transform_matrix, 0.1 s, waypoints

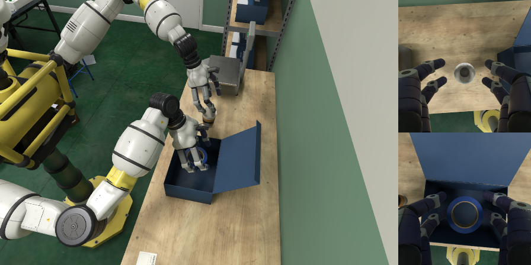R 834 68 181, 43 5 -90, 12 -99 0, 100, tips 29 -63 234, 29 63 235, -29 65 234, -29 -65 235. L 818 418 200, 43 -2 -90, -5 -100 0, 110, tips 29 68 234, 29 -67 235, -29 -67 235, -29 67 235. Camera 916 -504 1061, -10 62 -78, 98 21 4
right matrix: 0.895 0.123 0.429 0.834 0.113 -0.992 0.049 0.068 0.432 0.005 -0.902 0.181; gripper: 0.100; thumb: 0.029 -0.063 0.234; index: 0.029 0.063 0.235; middle: -0.029 0.065 0.234; ring: -0.029 -0.065 0.235
left matrix: 0.902 -0.055 0.429 0.818 -0.050 -0.999 -0.022 0.418 0.430 -0.002 -0.903 0.200; gripper: 0.110; thumb: 0.029 0.068 0.234; index: 0.029 -0.067 0.235; middle: -0.029 -0.067 0.235; ring: -0.029 0.067 0.235

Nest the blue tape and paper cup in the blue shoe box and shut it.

right matrix: 0.893 0.129 0.430 0.833 0.117 -0.992 0.055 0.068 0.434 0.002 -0.901 0.180; middle: -0.029 0.044 0.232; ring: -0.029 -0.042 0.232
left matrix: 0.900 -0.057 0.433 0.819 -0.051 -0.998 -0.024 0.417 0.434 -0.001 -0.901 0.193; thumb: 0.029 0.067 0.235
